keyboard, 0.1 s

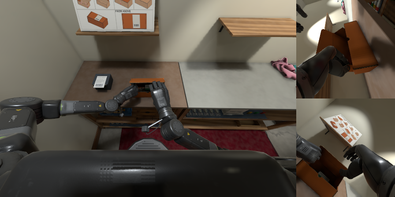R 29 429 303, -11 59 80, -27 -79 54, 43, tips 15 18 124, 21 76 125, 4 76 125, -13 76 122, -27 78 109. L -104 552 425, -2 39 92, -97 21 -11, 0, tips 15 -34 124, 20 -47 124, 2 -47 125, -13 -49 122, -28 -50 109. Base. Head 0 58. Camera 1410, 0 86 52, 100 0 0

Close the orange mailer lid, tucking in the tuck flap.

R> a12 r3 w8 i1 e1 j2
